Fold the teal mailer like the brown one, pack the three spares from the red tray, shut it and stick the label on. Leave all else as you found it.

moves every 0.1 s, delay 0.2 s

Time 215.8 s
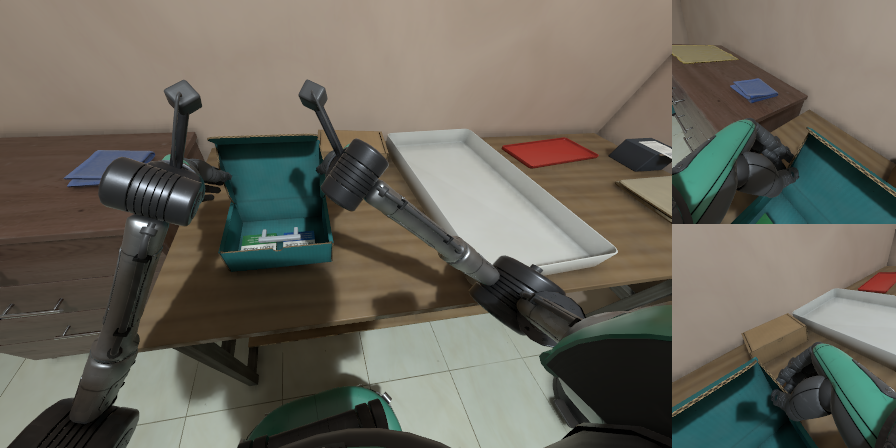C548 R497567351447567553570500571000t519540624i521558626m504553626r487558621l472549610e574583291 L446566340527566570593501463003t520463625i522441628m504449626r488451621l473451609e425596245 E486540

Rt496511496i499489496m500494497r500499500
Rt497508498i499492498m500495498 Lt495489496i498513496m501503498
Rt499503499i500497499m500498499 Lt498496499i499504499m500501500
R494502499t501500500i501500500m501501500r500501500l500501500 L505501501t501500500i500499500m500499500r500499500l500499500
Rt501499500i501501500m501501500r500502500l500502500 L504502501t500501500i501499500m500499500r500498500l500498500
Rt500498500i500502500m500502500r500503500l500503500 Lt500501500i501501500m500498500r500497500l500497500
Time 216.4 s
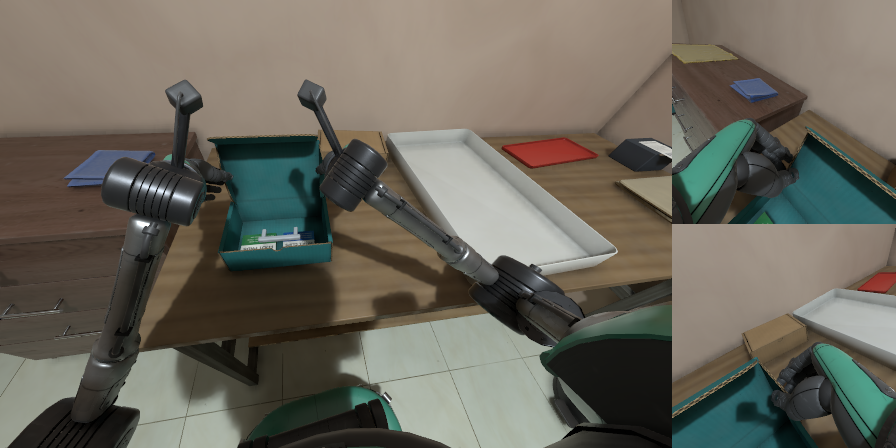C548 R496567351447566552570500571002t518539624i521559626m504553626r487556621l472549610e573583291 L447566341527566570593501463006t519464625i521439628m504448627r488451621l473451609e426596246 E486540

Rt500497500i500502500m500502500r500504500l500503500 Lt499502500i500501500m500497500r500497500l500497500
R497501500500499500500t499494500i500504500m500507500r500506500l500507500 Lt499505499i500495499m500493499r500492500l499493500
R498501500t498488500i500509499m500514499r500509500l500515500 Lt497510499i499494497m500489500r500489500l500488500
Rt497484500i500515498m500520498r500513500l500520500 Lt496514499i499489495m500483500r500485500l500481500
Rt497481500i499518497m500517499r500516500l500518500 Lt496516500i499487494m500482500r500483501l499483500
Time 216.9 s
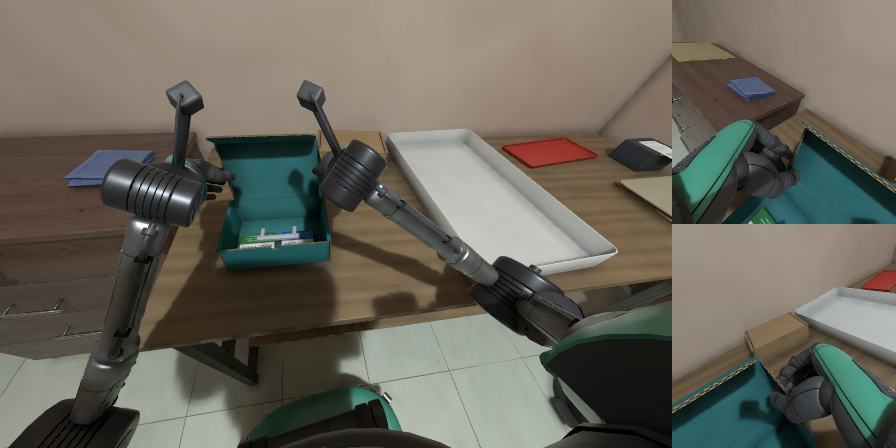C548 R495568351446566552569500572009t519536624i521563626m504557627r487561621l472554610e573583291 L447566341529566570592500461012t520467625i522435629m504445626r488446621l473446609e426596245 E486540

Rt498482500i499522497m500515500r500518500l501517500 Lt498517500i498481495m500482499r500482501l500485500
Rt499488500i499518497m500509500r500512500l500514499 Lt499513500i499483496m500487499l500485500
Ri500503501m500507500r500505500l500510499 Lt499506500i499488499m501491500r499489500
Ri501494502r500501500 Li501501503m501495500l500492499
Ri501491503 Lt500499500i501507504
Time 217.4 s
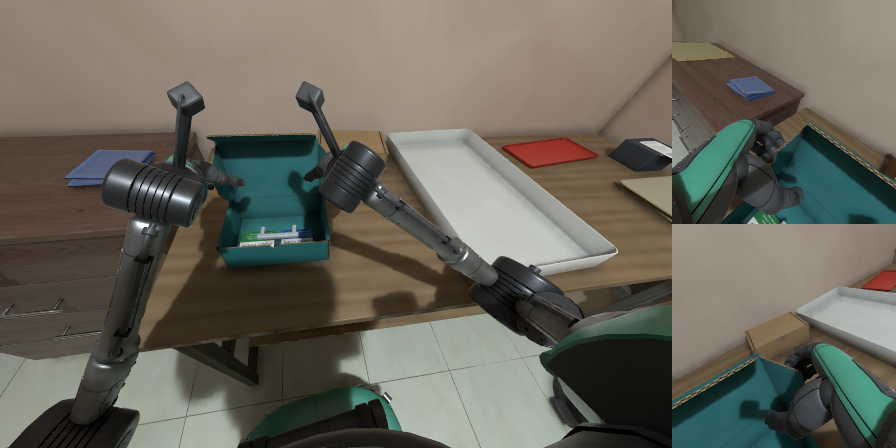C548 R495568350445566551569500573059t515512624i520590623m504582625r487583621l473581610e573583291 L448567341529566569592500461058t516489625i520413622m503419625r488422622l472422610e426596245 E486540

Rm500499500 Lr500499500
Rm500498500 Li500505502m500501500
Li500504501m500502500
R501500499 L499499499i500504501
R502500499 Li500504500
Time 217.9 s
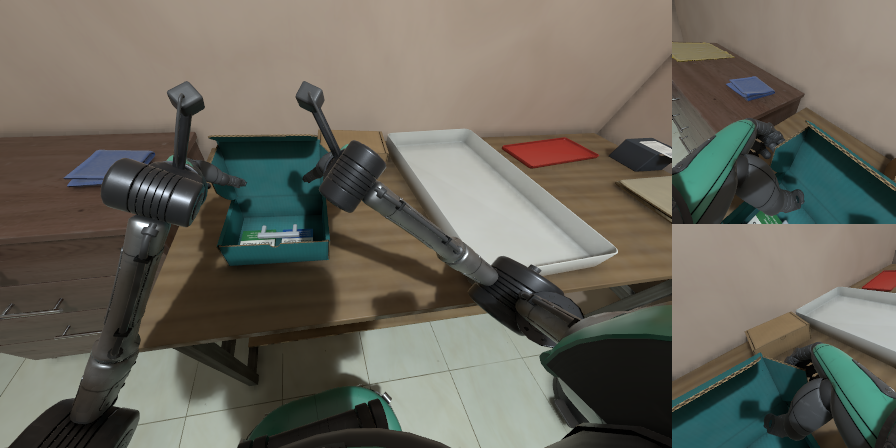C548 R495568350445566551569500573060t515510624i521584626m504584625r487584621l473586609e573583291 L448567341529566569592500461060t515490625i521414625m504415625r487416622l472414609e426596245 E486540

R502499499i500498500 L499499499i500504500
R503499500i500499500 L498499498
R503499500 L497499498i501502500
R505499500500499500500 L495499498500501500500
R507498501500498500500 L493498498500502500500
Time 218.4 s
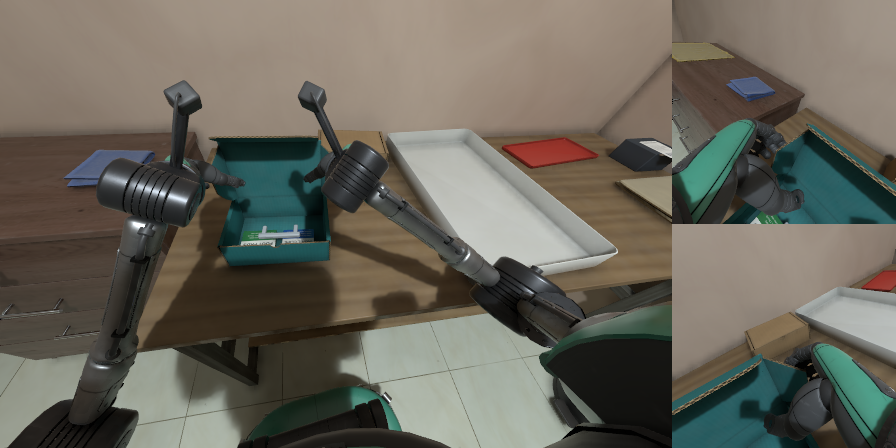C548 R496568350445566551569500573059t515510624i521583626m504584625r487584621l473586609e574583290 L447566340529566569592500461058t515490625i521418626m504416626r487416622l472414609e425596245 E486540

R511498502500496500500 L489497498500504500500
R513497502500494500500 L487497497500506500500
R516495503500493500500 L485496496500507500500i500499500
R517494503500492500500 L484495495500508500500
R518491501500489500500 L482491494500511500500i499498500
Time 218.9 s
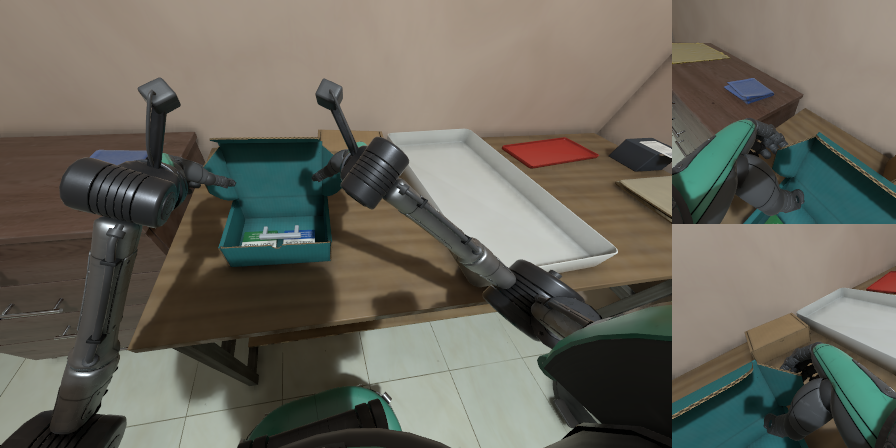C548 R501567351442566547564500577059t515510624i521583626m504584625r487584621l473586609e582582287 L442565339534566567589500455057t515490625i522419626m504416626r487416622l472414609e421596241 E486540

R519488500500487500500 L480488492500513500500
R520486500500485500500 L480486493500515500500
R519488502500484500500e532482487 L483487495500516500500
R515493506500485501500 L488493500501515499500
R511498510501487503500 L492499506502513498500
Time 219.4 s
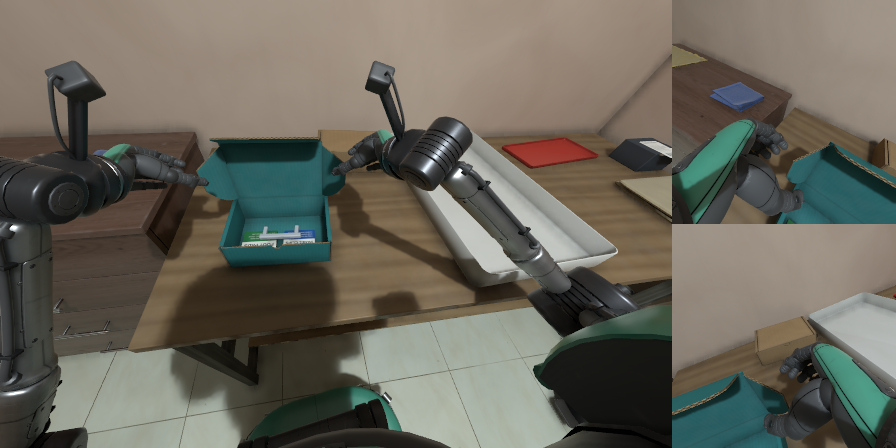C548 R510561351433566533545500589059t515510624i521583626m504584625r487584621l473586609e598575281 L433560335548566558577500436058t515490625i521417626m504416626r487416622l472414609e413593238 E486540

R507503514502488506500 L492504512503512496500
R505506518502488508500 L491506515505512494500
R502509521502489511500 L490509519506511491500
R500511524503490513500 L489513522507510490500
R497516528503491515500 L488517526508509488500
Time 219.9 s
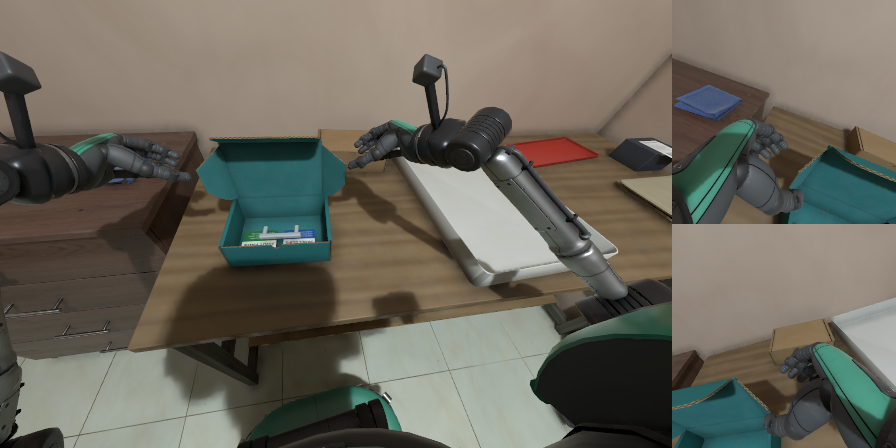C548 R514561356423561519524501597059t515510624i521583626m504584625r487584621l473586609e604573276 L429560339563561548561500421058t515490625i521417626m504416626r487416622l472414609e412593237 E486540

R495518530502493515500 L488519526508507487500
R496514520501496510500 L492513518506504491500
hold
hold
L501500498
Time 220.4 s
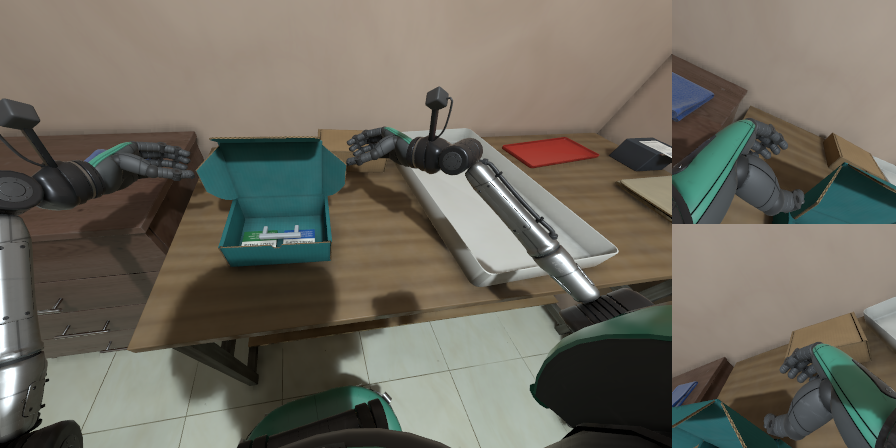C548 R512568368409541508509501600059t515510624i521583626m504584625r487584621l473586609e600578274 L425567350580541544548500412058t515490625i521417626m504416626r487416622l472414609e415594238 E486540

hold
hold
R499500501
R499500501 L501500500
hold
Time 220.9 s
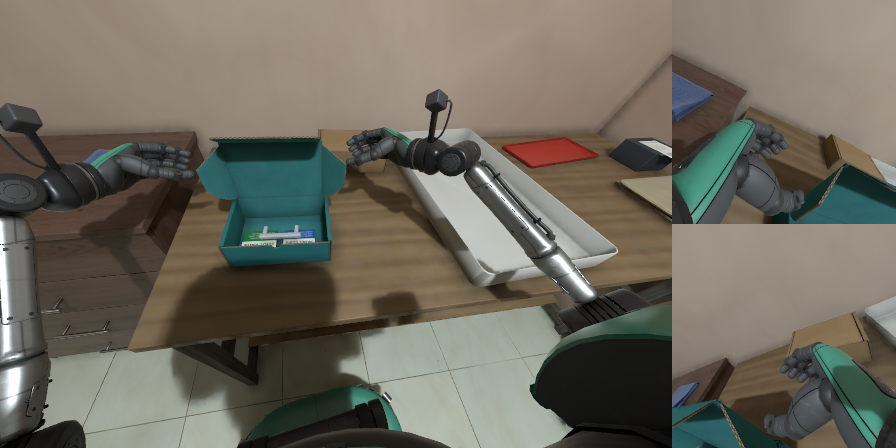C548 R512568369409541508509501600059t515510624i521583626m504584625r487584621l473586609e600578274 L424567351580541545549500413058t515490625i521417626m504416626r487416622l472414609e416594238 E486540

hold
hold
Re497504499
Re487513497
Re478522496
R499499500e472524496
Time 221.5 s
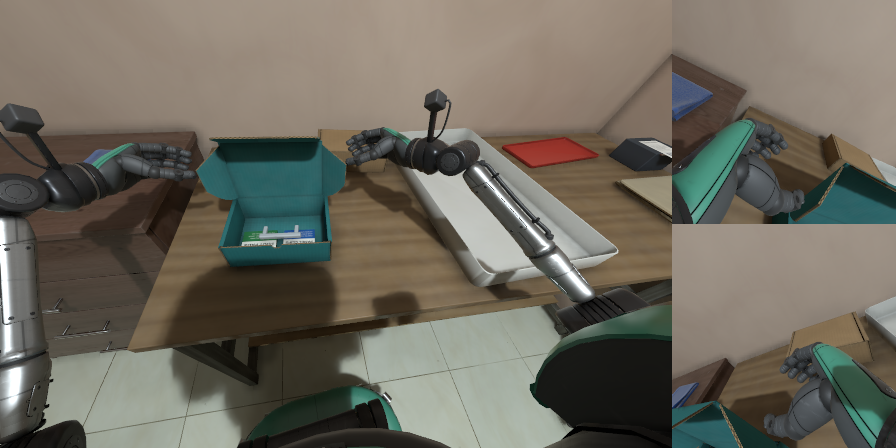C548 R512568369409541508509501600059t515510624i521583626m504584625r487584621l473586609e599579275 L425567351580541545549500413058t515490625i521417626m504416625r487416622l472414609e416595238 E486540

Re470523496
R500499500e469521496
Re474516497 L500500500
hold
hold
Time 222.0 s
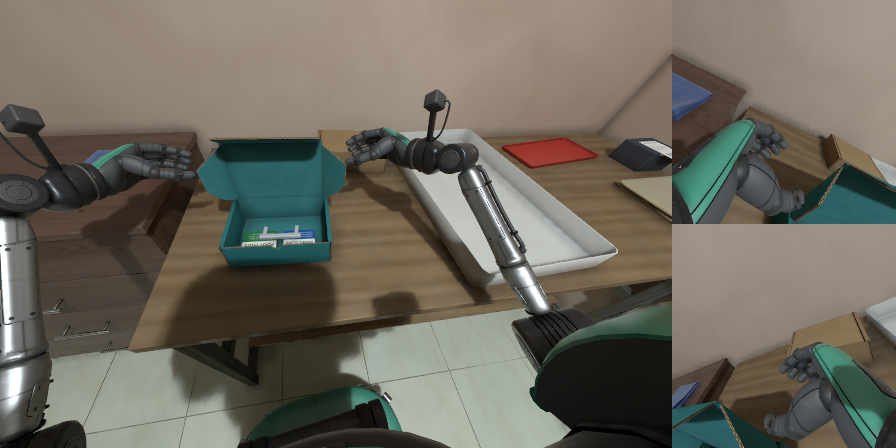C548 R512569369409541508510501600059t515510624i521583626m504584625r487584621l473586609e583592272 L425567351580541545549500413058t515490625i521417626m504416625r487416622l472414609e416595238 E486540

hold
R493499492t500502500i500498500m500498500r500498500l500497500 L507500506500508500500t500498500i500502500m500502500r500502500l500504500
R485499485501499500500t500505500i500495500m500495500r500495500l500494500 L513500512500516500500t500495500i500504500m500505500r500505500l500506500
R481500483500497500500l500494500 L515500514500519500500i500504500m500505500l500506500
R482500485500496500500t500505500i500495500m500495500r500495500l500494500 L515500512499518500500t500496500i500505500m500505500r500505500l500506500
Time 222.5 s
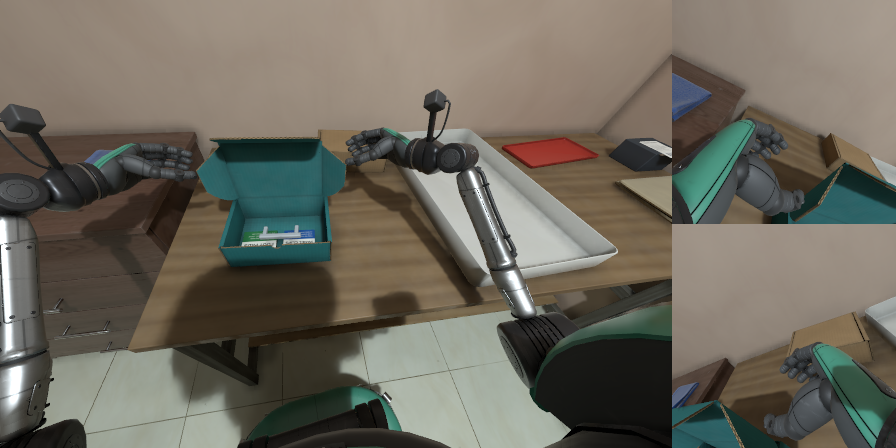C548 R510569367409541508509501600057t515510624i521582626m504583625r487583621l473584609e581593271 L427567352583541539542500409057t515489625i521418626m504417626r487417622l473416609e414592242 E486540

R483500486500492500500t500504500i500495500m500495500r500495500l500494500 L515499505500516500500t500496500i500505500m500505500r500505500l500507500
R483500487500489500500t500504500i500494500m500495500r500495500l500494500 L517499498500516500500t500496500i500505500m500505500r500505500l500506500
R484499489500487500500t500504500i500494500m500495500r500495500l500495500 L518500493500514500500t500496500i500506500m500505500r500505500l500506500
R485499490500487500500t500504500i500494500m500495500r500495500l500495500 L518500492500512500500t500496500i500506500m500505500r500505500l500506500
R486499493500489500500t500503500i500494500m500495500r500495500l500495500 L516500494500509500500t500496500i500506500m500505500r500505500l500506500
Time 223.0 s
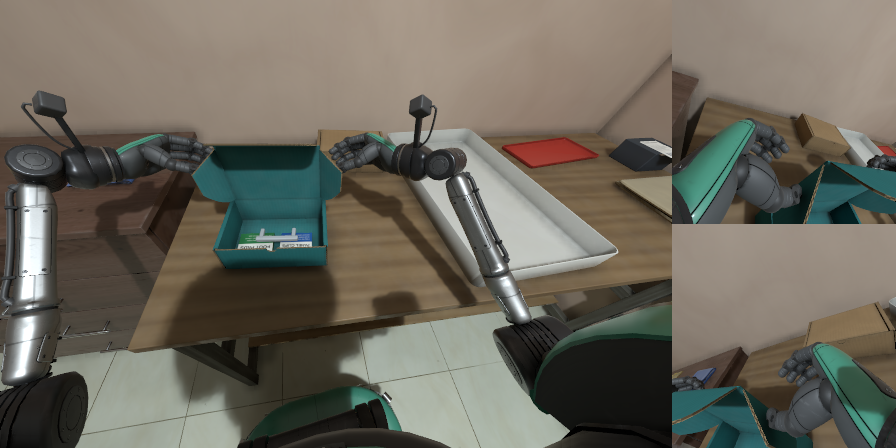C548 R501569359409541496496501600041t515518624i521574626m504575625r487575621l473574609e581593272 L435567354591541511512500401042t515482625i521425626m504425626r487425622l473426609e413586252 E486540

R486501496500493500500t501504500i500494500m500495500r500495500l500495500 L515499498500506500500t500496500i500506500m500505500r500505500l500505500
R486502498500496500500i500494500m500495500r500495500l500495500 L515500501500504500500t502496500i500506500m500505500r500506500l500505500
R484502499500498500500t502503501i500494500m500495500r500495500l500495500 L516502502t503495500i500506500m500505500r500505500l500504500
R484502500500499500500t502503501i500493500m500495500r500495500l500495500 L515501502t504500501i500506500m500506500r500506500l500504500
R486501500t501504501i500493500m500495500r500495500l500496500 L513500502500500500500i500506500m500506500r500506500l500504500
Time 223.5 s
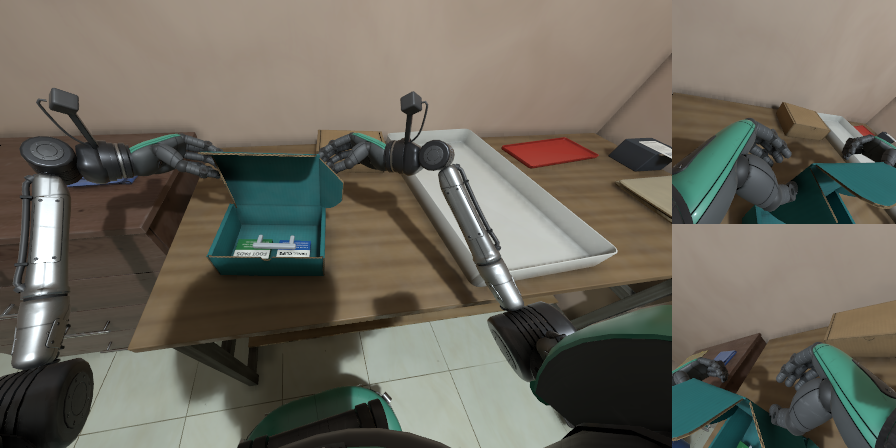C548 R495568357410541483481500598028t514523624i521565626m504567625r487568621l473567609e578591277 L442567352591541499499500400028t511477624i521434626m504433626r487433622l473434609e415585254 E486540

R489500499t501506500i500493500m500495500r500495500l500496500 L510500502t502503500i500507500m500506500r500506500l500502500
R491500500t500507500i500493500m500495500r500495500l500496500 L509500502i500507500m500506500r500506500l500499500
R493500501t500507500i500493500m500495500r500495500l500496500 L507500502i500507500m500506500r500506500
R494500501501501500500t500507500m500495500r500495500l500496500 L505499502501499500500t501499500i500502499m500506500r500506500
R495500501502501500500t500507500m500495500r500495500l500496500 L503499502503499500500m500506500r500506499
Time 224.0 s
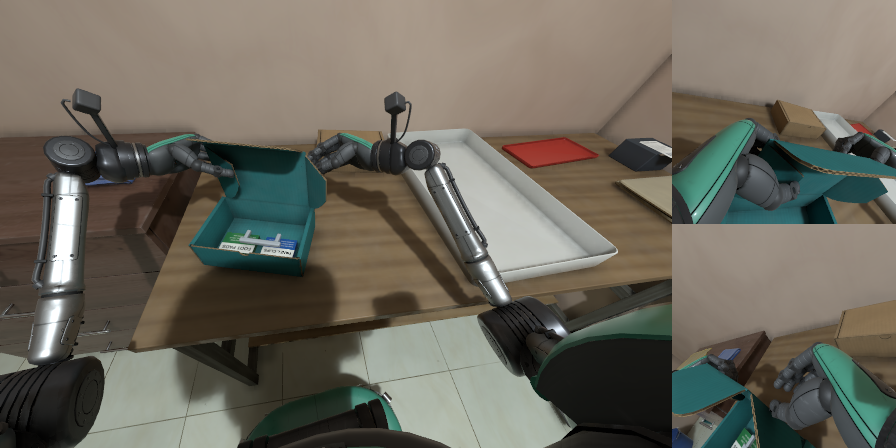C548 R489569357411541482481500598013t515530625i521555626m504560625r487560622l473560609e576592278 L448567353591541499499500400022t514479624i521443626m504442626r487441622l473437609e417586255 E486540

R497499500503500500500t500507499m500495499r500495500l500495500 L502499501503500501500t500495500i500504499m500501499r500507499
R499500498504500501500t500507500m500495500r500495500l500496500 L501500498504500501500t501489498i500507498m500501498r500505499
R500501495505500501500t501507500m500496500r500496500l500497500 L501501494505500500500t501482496i500510497m500502498r500501500
R501502490507500501500t501503499i500498499m499500500 L501502489507500500500t501481495i499510496m500503498r501503499
R501502485510500501500t501508497i500496498m500498499 L501503486509500501500t500486497
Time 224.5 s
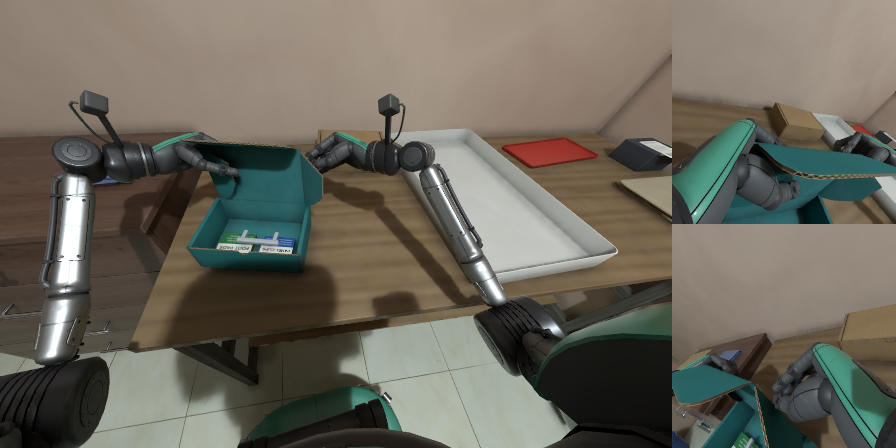C548 R488569356410541484481496598000t514539625i521551626m504552625r487553622l473554609e575593276 L449567353591542502499505400013t515475624i521449625m504446624r487449622l472436609e418588253 E486540

R501504482512500501500t501511496i499494498m500497499 L502504483511500501500i499509497m500503499
R502505482513500501500t501507498i499496499m500498500 L502506482512500501500t500491498i500510497m500503500r500502499
R503507482513500502500t501504499i499497499 L503509481514500502500t499490497i500511496m500503500
R502509481514500502500t501502500i500497499 L504512480515501502500t499489497i499512495m500504499
R502511481515500502500t501502499m500500499 L504515480515501502500t499488497i498511495r501503498
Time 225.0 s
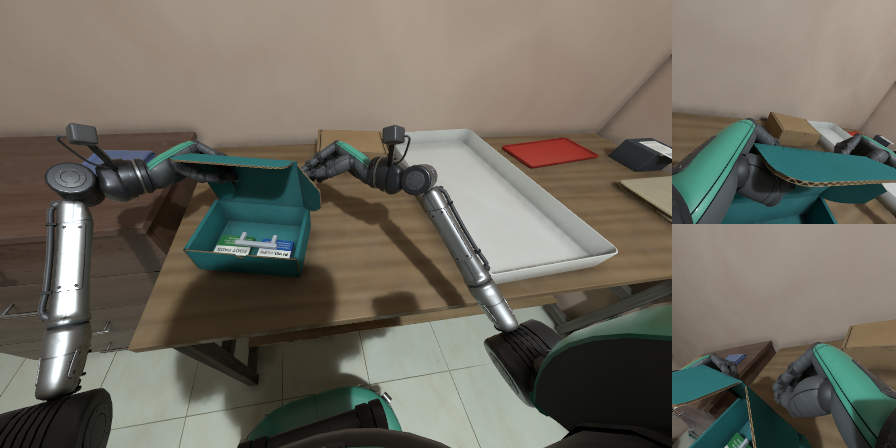C548 R488571349410542493481476595000t514542624i521551626m504550625r487551622l473553609e579597266 L449569346590541510500524403002t516468623i521452625m504450624r488449622l472436609e421595243 E486540

R502512481516500502500 L503517481515501502500r501504498
R502513483515500502500t501503499 L505520482514501502500e509511474
R501514486514500502500t501505498 L505524484512501503500t499488496i499511495r500502499e504509473
R500515487513500501500 L504527486512501502500e506508476
R499516489511500501500t501505498i500497499m501498500 L504527488511500502500e507507479
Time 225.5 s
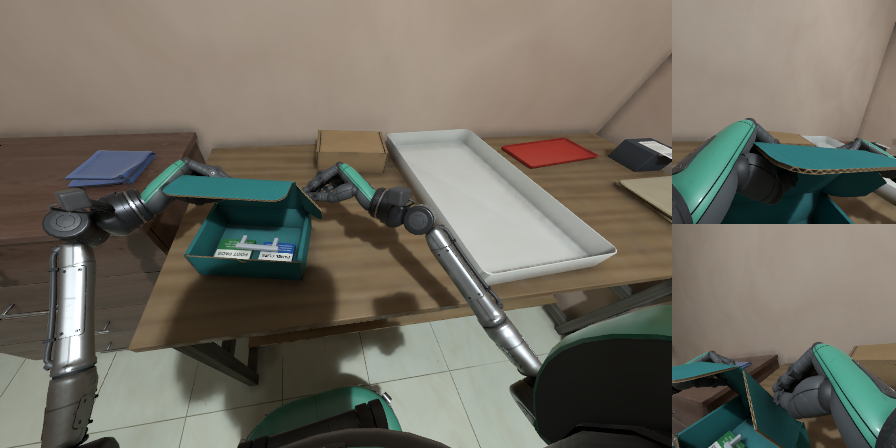C548 R489576340408540505483451585000t514542624i521550626m504551625r487551622l473553609e585598252 L450573337590539522499550414001t519465623i522449626m504449625r488450621l472436609e425600231 E486540

R498512493507499501500t502509496i500493497m501496499 L504521492507500501500e506505485
Rt502512495i499491496m501495498
Ri499491496
R497502499t502510496i498489496r500496500l500496500
Rt502507498i499491497m500497499 L503512500t496494498i496512496m500504499
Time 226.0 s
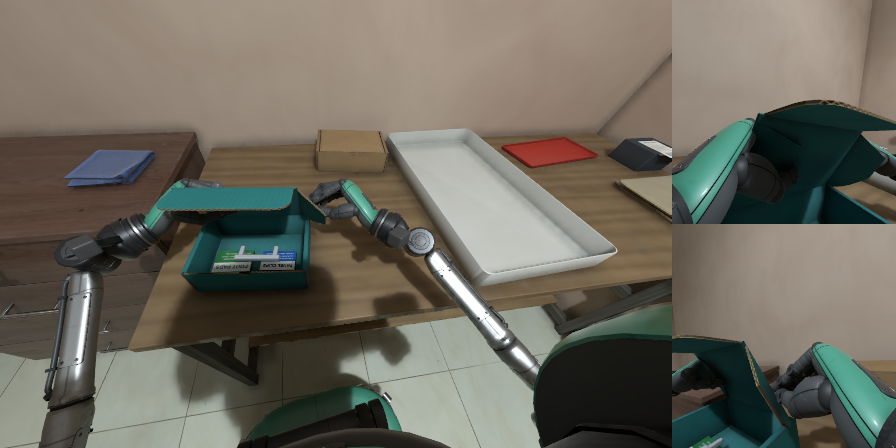C548 R490581337408537510484439577000t514546622i522550626m504551625r487551622l473553609e587597248 L450577333589537526498561421001t522463622i525445627m504449625r488450621l472436609e426602226 E486540

R499504501499499499500t502498500i499500500m500504500r499504501l498503501 L502513502t499498500i498504499m500501500
R500505503498499499500t502483502i500514501m500513500r500515501l497517502 L500514503498500501500t500501500i501500500m500499500r500499500
R502505504496499499500t501472502i501524500m500526502r499524500l499525501 L498512504497500501500t500502500i501499500r500499500l500498500
R504503504496500499500t501471503i500522500m500518500r500525500 L496508503496499501500t500502500m500499499r500498500l500497500
R506500504495500499500t501474501i499516499m500513500r501515499 L494501503496499500500t499502500i501495501m500497500r500497500l500496500
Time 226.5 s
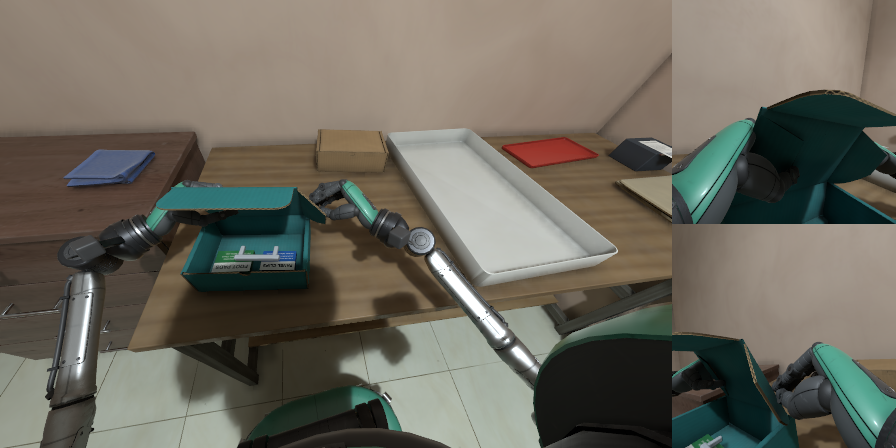C548 R490582337408538510483440578000t514544622i522553626m504555625r487553622l471555610e587597248 L450579334589537525497560420004t522464622i525443628m504447626r488450621l472436609e426602226 E486540

R507497503493500500500t501482499i498507499m500505498r501508499l502507498 L492498502494499499500t498506500i500495499m500492500r500492500l500494500
R509496504492500500500l501505499 L490497503492500499500t495515501i500484500m500489500r500484501l500490500
R510496505491500499500t500499500r500501500 L488496503491500499500t493523501i498482499m500485500r500480501l500485500
R511494507490499498500t499506501 L487494504491500499500t492525500i499486499m500483500l501490500
R512493508490499498500t499508501 L485494505490501499500t493520499i497490499r500489500l501494500
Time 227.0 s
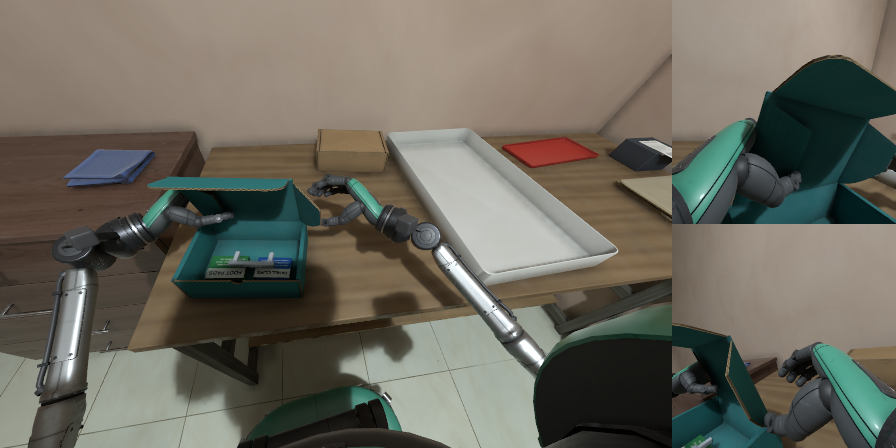C548 R494582339408540505483450585053t516509623i521576625m504577625r487577621l473579609e591595251 L446580335589540521498550414023t520476623i525437627m504438625r488438621l472426609e421600228 E486540

R515493510490498498500 L483493507489502500500t496510499r500494500l501500500
R517493512489498498500t500503500 L481492509488502500500t500499500l500502500
R518492514488497498500 L480491511488502500500t502494501l500503500
R518491514488497498500 L481491511489502500500t503492501
R512494509 L487494507493502500500t503497501i500503499r500501500l500502500
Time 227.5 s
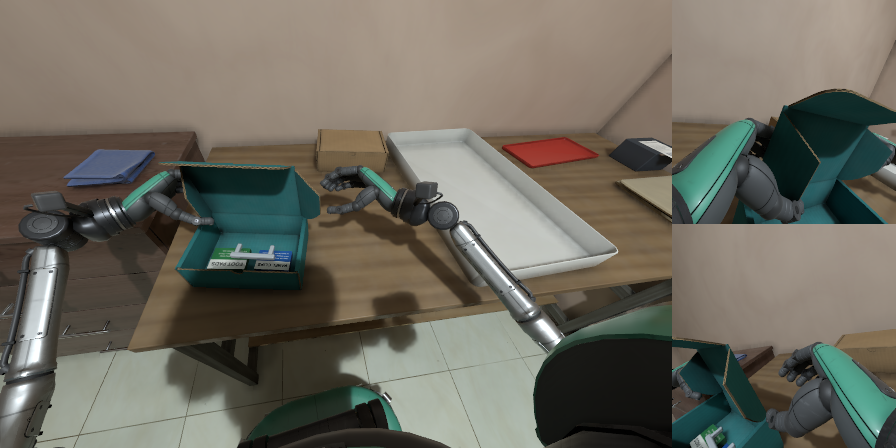C548 R501578343410542496479465591046t515516624i521577625m504577625r487577622l472580609e595591256 L438577337590542512496535406060t512498623i521423626m504424625r488423622l473419609e413595233 E486540

Lt502492501i499508499m500502500r500506500l500507500
R500500500499500500500 L499499499499500501500t502486500i499512498m500504499
L500499499t502482499i499512498m500505499
Lt502482499i500513498m500505499r500503499l500502500
Lt501483498i500512498m500506499r500504499l500504500
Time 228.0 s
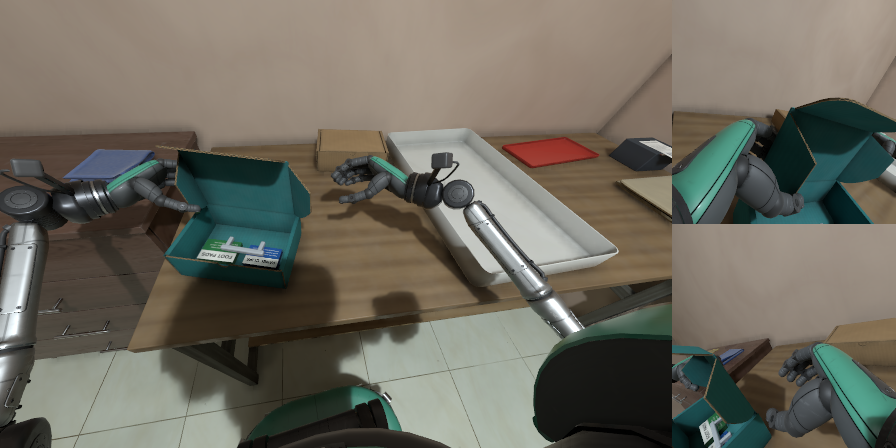C548 R506576347410543489476476594045t515517624i521577625m504577625r487577622l472580609e597588261 L433575340590543505494525403054t513493624i521423625m504425625r488427622l473426609e408590239 E486540

Lt501487499i500508500m500504500r500504499l500504500
R502500494502498499500 Lt501491499i500504500m500501500r500501500
R508500479505493497500 L500501500t501494500i500502501m500500501
R514499464508488495500 L500502499t501496500i500502500m500499501l501500500
R515499456510485495500 L501503499t501496500i500501500
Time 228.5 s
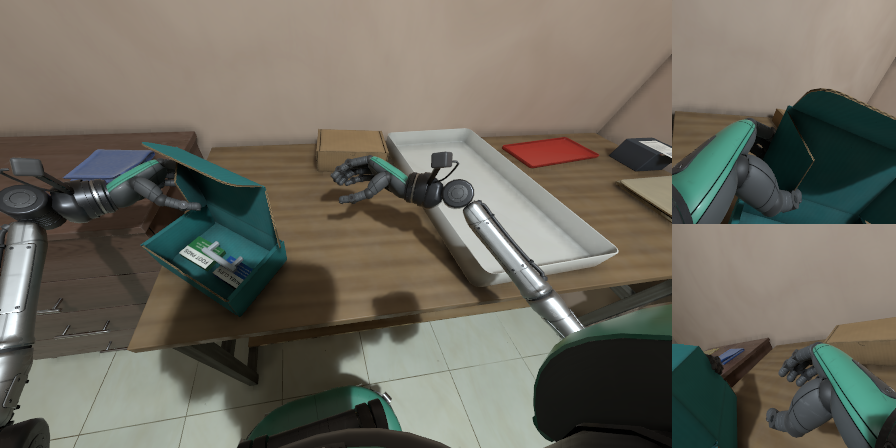C548 R506576345411544487474475593045t515517624i521577625m504577625r487577622l472580609e599587259 L433575340590543505494524403044t513489624i521430625m504430624r487429621l472430609e408590239 E486540

R512500454511484495500 L501503499t501497500m500499500
R508500455510484495500 L500503500t502498500i500501500
R505500456510484494500 L499503500l499500500
R500501459510484494500
R495502462510484494500 Lt501498500i500501500m500499500
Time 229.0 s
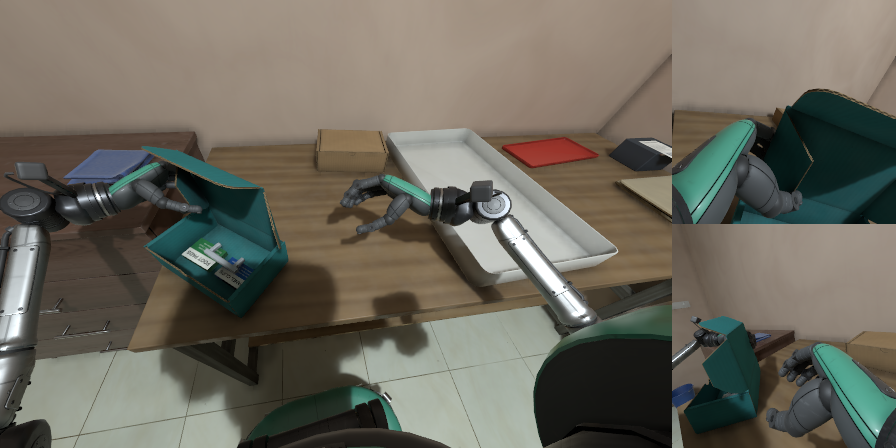C548 R513577322421556474449464578045t515517624i521577625m504577625r487577622l472580609e604585247 L433577340590543505494524403047t513491624i521429625m504429625r488429622l473430609e409590238 E486540

R489502468510485494500
R483502474510485493500
R476502479510485492500
R471502480510486492500
R467502479510486493500
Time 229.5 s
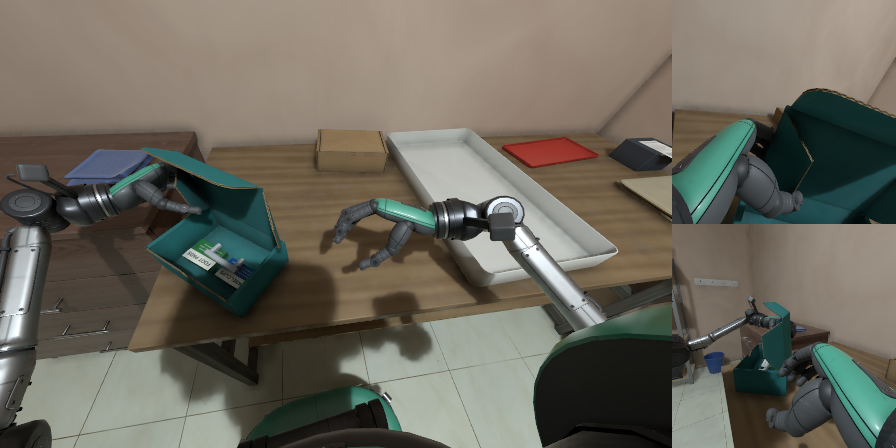C548 R509578306435568467429459557045t515517624i521577625m504577625r487577622l472580609e606583247 L433577340590543505494524403048t513491624i521428625m504428625r488429622l472430609e409591239 E486540

R463502477511487493500
R461502476512487493500
R460502475512487493500
R459503475512488493500
R460504475514489493500
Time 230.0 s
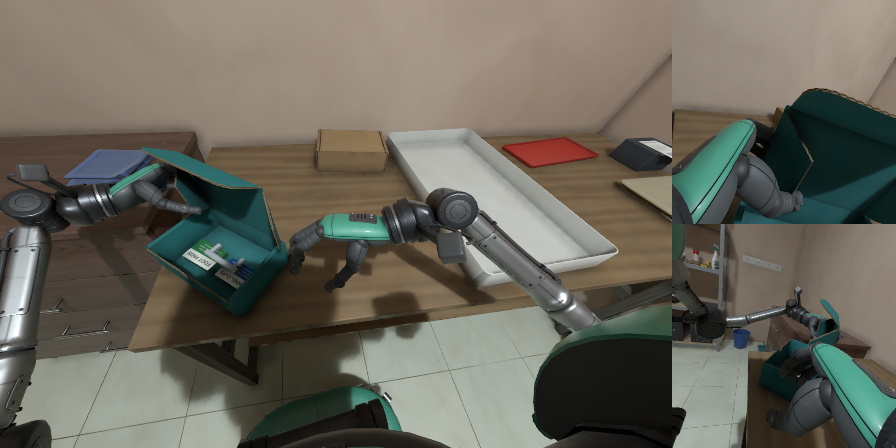C548 R490580294456584468411463526045t515517624i521577625m504577625r487577622l472580609e598584269 L433577340590543505494524403048t513491624i521428625m504428625r488429622l472430609e409591238 E486540

R464506477515491493500
R470507484514496493500
R477508497512504492500
R482508510510511492500
R483508518507515493500
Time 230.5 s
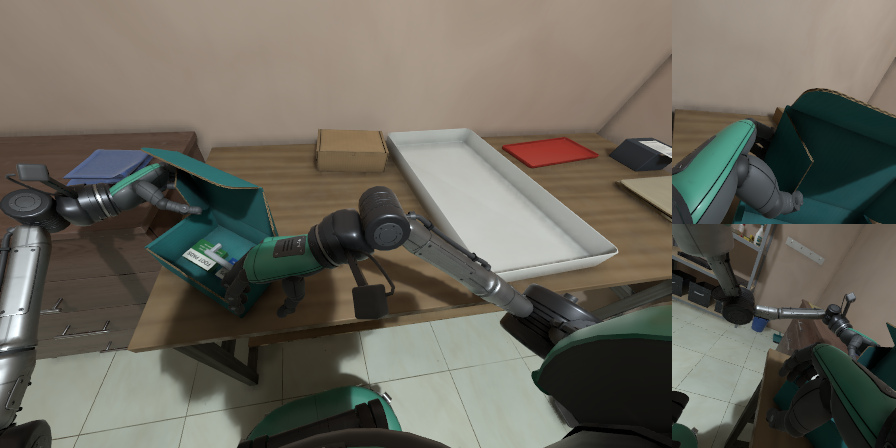C548 R473584284472595484404473505045t515517624i521577625m504577625r487577622l472580609e580587282 L433577340590543505494524403048t513491624i521428625m504428625r488429622l472430609e409591238 E486540

R483509521505517493500
R482512522504517493500
R484514521504516494500
R490515514504511497500
R496516506503506501500
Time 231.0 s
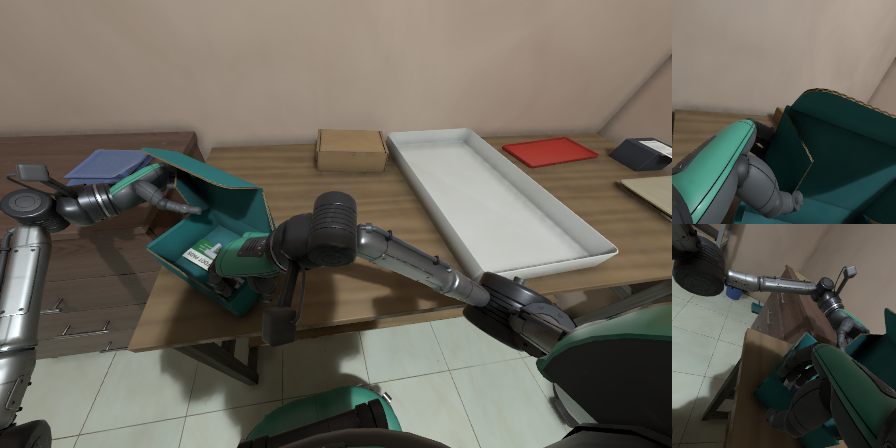C548 R464590295484599500406485529045t515517624i521577625m504577625r487577622l472580609e567588287 L433577340590543505494524403048t513491624i521428625m504428625r488429622l472430609e409591238 E486540

R500518502503502503500
R501517501502501504500
R501510501
hold
R500500500501500500500
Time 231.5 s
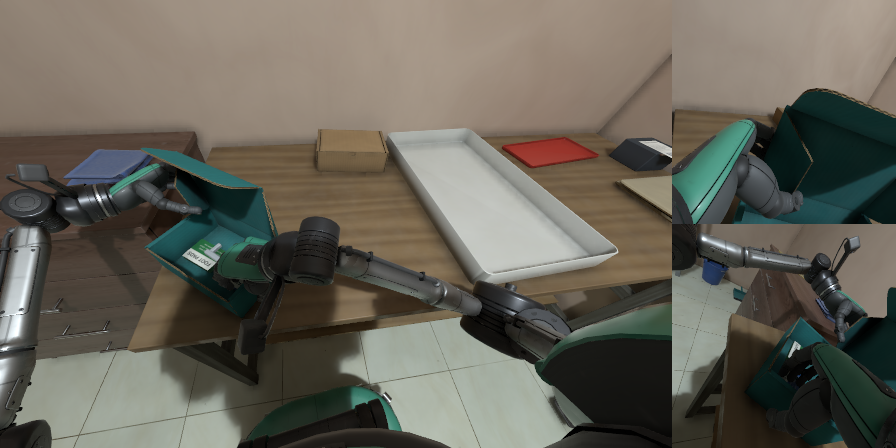C548 R462598298482598506409481536045t515517624i521577625m504577625r487577622l472580609e571590283 L433577340590543505494524403048t514491624i521428625m504428625r488429622l472430609e409591238 E486540

hold
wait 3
R501499499 L500499499
L500498499
hold
hold
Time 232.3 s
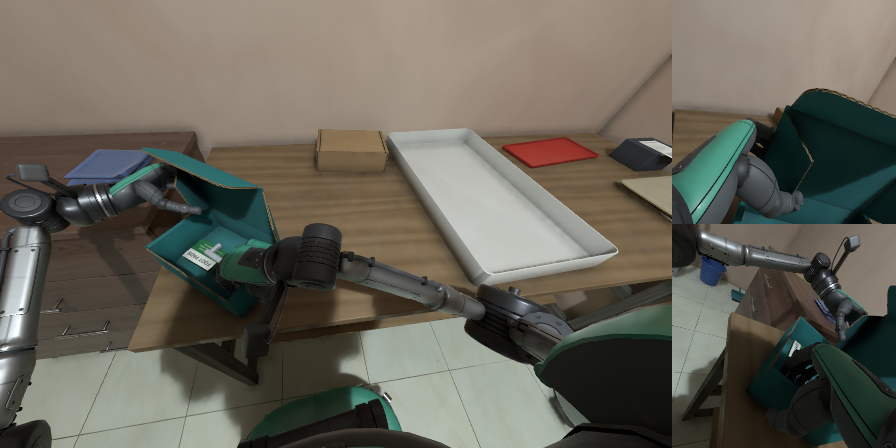C548 R462598298482598507409481536045t515517624i521577625m504577625r487577622l472580609e571590282 L433577340590543505494524403048t513491624i521428625m504428625r488429622l472430609e409591238 E486540

hold
R500499500499501499500t500504500i500496500m500497500r500496500l500497500 Lt501499500r500500501
Rt500505500i500495500m500496500r500495500l500496500 Lt500499500i500501500r500500501
R499500499500502499500m500496500r500495500l500496500 L500500499t500501500i500499500m500499500r500499500l500499500
R499500499500502498500t500504500i500495500m500496500r500495500l500496500 Lt500501500i500498500m500498500r500498499l500498500
Rt500504500i500496500m500496500r500495500l500496500 L500499499t500502500i500497500m500497500r500497499l500497500
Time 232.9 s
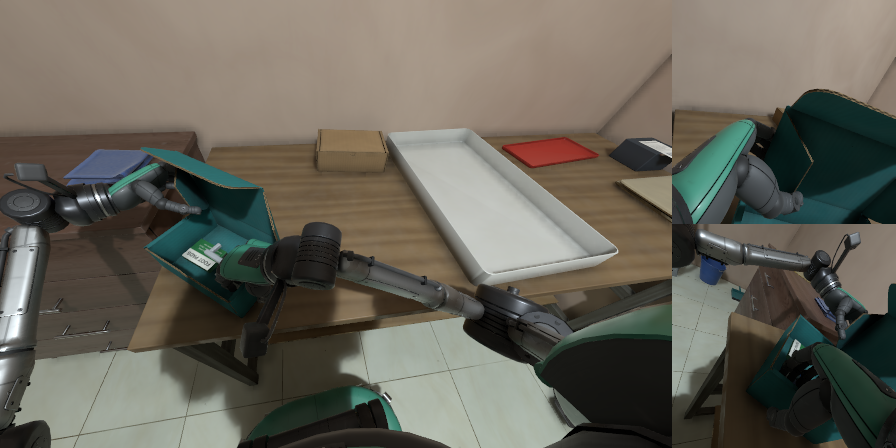C548 R463598298483598506409482537039t515520624i521573625m504574625r487574622l472577609e570590283 L433577340590543505494524403048t513492624i521428625m504428625r488428622l472430609e409591238 E486540

R500500499499501498500t500504500i500496500m500496500r500495500l500496500 Lt500503500i500497500m500497500r500497500l500497500
R500500499t500504500i500495500m500496500r500495500l500495500 L500499499t501506500i500490500m500490500r500491500l500491500
R500500499499502498500t500504500m500496500r500495500l500495500 L500499499t502511500i500484500m500484500r500485500l500481499
Rt500505500i500495500m500496500r500495500l500495500 L499499499t502513500i500480500m500481500r500480500l499477497
R499500499499502499500t500505500i500495500m500496500r500495500l500495500 L499499499t501512500i500483500m500482500r500481500l500480495
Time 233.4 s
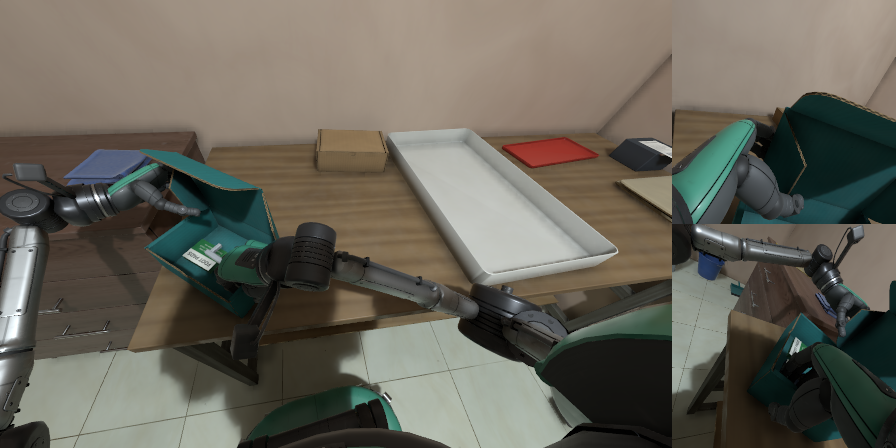C548 R462598298486599506409485540027t515525624i521566625m504569625r487566622l472570609e568591283 L433577340590543505494524403061t513497624i521421625m504420625r487421622l472423609e409591238 E486540

R499500499499502498500t500505500i500495500m500496500r500495500l500495500 L498499498t501506500i500489500
Rt500505500i500495500m500496500r500495500l500494500 Lt500501500
R500500500500501498500t500505500i500497500m500496500r500495500l500494500 L498499499
R500500499500502498500t500505500i500501500m500496501r500495500l500494500 L497498499t500498501
R500500499499502498500t500505500i500501500m500496501r500494500l500494500 L492496502500502500500t500498500
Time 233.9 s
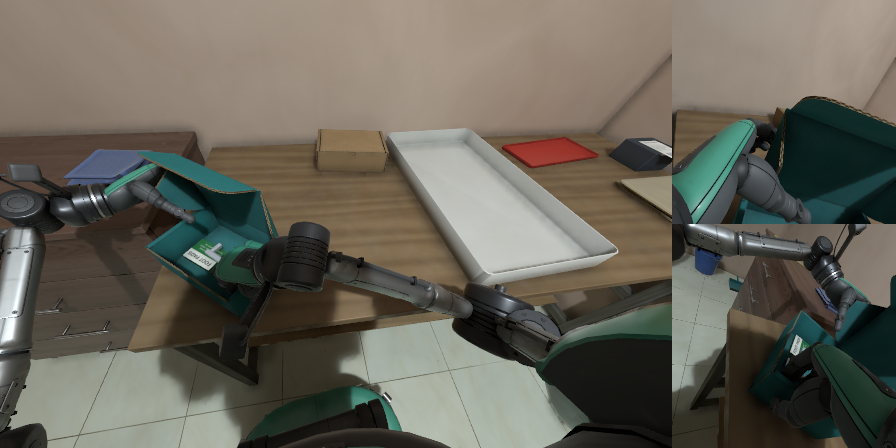C548 R462598297489599505410488543014t515532625i521560626m504562625r487559622l472562609e566591284 L432576339590543505494524403094t515509624i521400626m504400625r487400622l472400605e408590238 E486540

Rt500505500m500495500r500499500l500494500 L486495505500505500500
Rt500500499m500494500 L479494510500508500500t500498500
Rm500494500l500499499 L474493512500510500500
Rt500508498i500496499m500499499r500497499 L473492511500511500500
Rt501518495i500492498m500498498 L475491509500511500500
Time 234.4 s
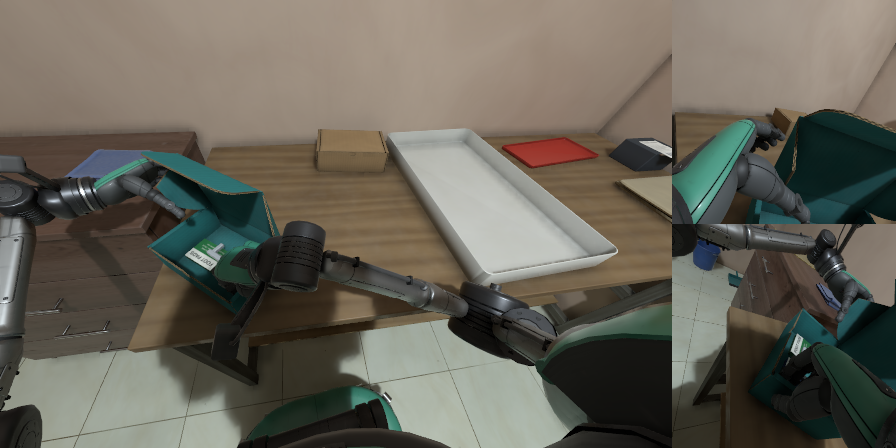C548 R462598297491600504411490544009t515535625i521561626m504557626r487556622l472555610e564591284 L427575341590543499487524404093t515507624i521400626m504400625r487400622l472400605e406586243 E486540

Rt502526491i499488496m500496497r501496498l500499500 L475490509500511500500
Rt502525490m500494497l501499500 L477490508500512501500
Ri499488495m500493496r501495498 L485493504500508501500
Rt502522491r500496499l501498500
R500499499500501500500
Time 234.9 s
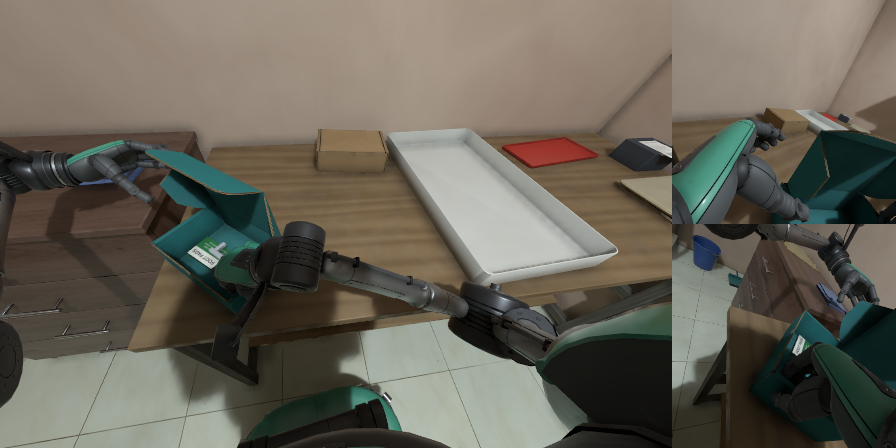C548 R462599297491600504411490544004t515539624i520558625m504557626r488555622l472555609e564591284 L413569345588543479466525409091t515506624i521400626m504400625r487400622l472400605e402564263 E486540

Rm501493497
hold
R500500501 Lt500496500i500502500m500503500r500502500l500503501
R502500502500499500500 Lt500491500i500508500m500509500r500508500l501507503
R505499505500497500500 L500499500t500488500i500511500m500512500r500512500l500505502
